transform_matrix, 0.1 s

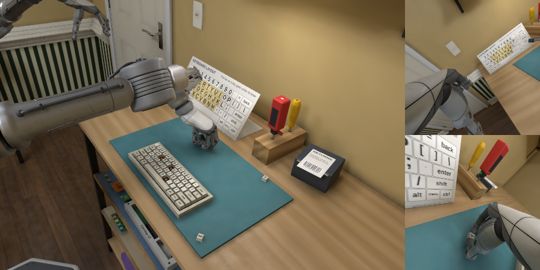R 741 -171 12, 3 -4 -100, 48 -88 5, 3, tips 17 37 123, 19 65 124, 7 47 80, -11 44 71. L 567 323 294, 0 0 -100, -100 0 0, 104, tips 9 10 133, 25 -112 135, 7 -113 135, -11 -113 131. Base. Camera 195 -836 675, 51 63 -58, 80 -60 5
right matrix: 0.877 0.479 0.027 0.741 0.480 -0.876 -0.043 -0.171 0.003 0.051 -0.999 0.012; gripper: 0.003; thumb: 0.017 0.037 0.123; index: 0.019 0.065 0.124; middle: 0.007 0.047 0.080; ring: -0.011 0.044 0.071
left matrix: 0.001 -1.000 -0.003 0.567 -1.000 -0.001 -0.001 0.323 0.001 0.003 -1.000 0.294; gripper: 0.104; thumb: 0.009 0.010 0.133; index: 0.025 -0.112 0.135; middle: 0.007 -0.113 0.135; ring: -0.011 -0.113 0.131
base: 0.000 0.000 0.000

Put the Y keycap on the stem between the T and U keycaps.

right matrix: 0.877 0.479 0.027 0.740 0.480 -0.876 -0.044 -0.171 0.003 0.051 -0.999 0.012; gripper: 0.002; index: 0.019 0.064 0.123; middle: 0.007 0.047 0.079; ring: -0.011 0.044 0.070
left matrix: 0.001 -1.000 -0.003 0.567 -1.000 -0.001 -0.002 0.323 0.002 0.003 -1.000 0.294
